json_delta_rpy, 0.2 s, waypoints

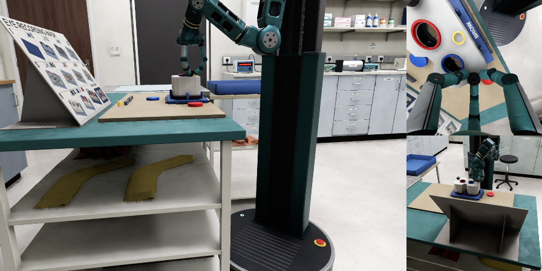R 245 -251 988, 0 1 -100, 34 94 1, 23, tips 0 -21 151, 17 10 151, -17 10 151. Base. Camera 1046 402 1014, -77 -58 -26, -60 80 -1

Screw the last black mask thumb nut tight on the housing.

{"arm": {"position": {"x": -0.4, "y": 0.1, "z": 0.6}, "rotation": {"roll": -0.4, "pitch": 0.1, "yaw": 36.6}, "grip": 0.04, "thumb": {"thumb_x": 0.0, "thumb_y": 6.2, "thumb_z": -2.4}, "index": {"index_x": -8.8, "index_y": -5.4, "index_z": -3.9}, "middle": {"middle_x": 8.8, "middle_y": -5.4, "middle_z": -4.0}}, "base": {"forward": 0.1, "left": 0.0, "turn_left": 0.0}}
